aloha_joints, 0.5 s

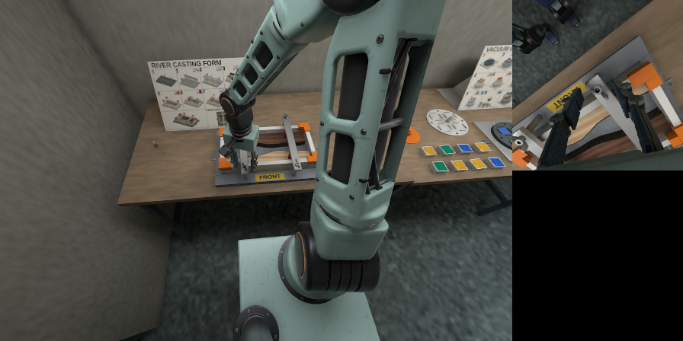R joints 5 25 31 126 -23 34 -117, 385 138 964, 0 -1 -100, 36 93 -1, 54. Torso joints 429. Base. Head -5 58. Camera -11 129 1551, 53 -5 -85, -9 -100 0
[0.092, 0.444, 0.534, 2.196, -0.404, 0.601, -2.037, 0.39, 0.429, 0.000, 0.000, 0.000, -0.086, 1.011]

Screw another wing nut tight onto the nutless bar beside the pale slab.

[0.142, 0.459, 0.589, 2.198, -0.449, 0.605, -2.359, 0.39, 0.430, 0.000, 0.000, 0.000, -0.085, 1.011]
